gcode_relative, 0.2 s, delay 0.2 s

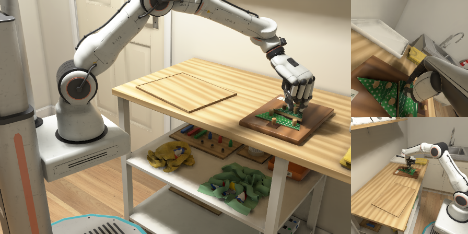R 715 -364 67, 1 -9 -100, 14 -99 9, 1, tips 21 50 176, 22 82 178, 9 64 89, -15 60 80, -31 59 73. Camera -398 -1090 639, 55 71 -44, 79 -61 1

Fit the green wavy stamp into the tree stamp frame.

G91 G1 X-0.9 Y3.5 Z-2.2 A0.0 B0.0 C0.0 S0.0
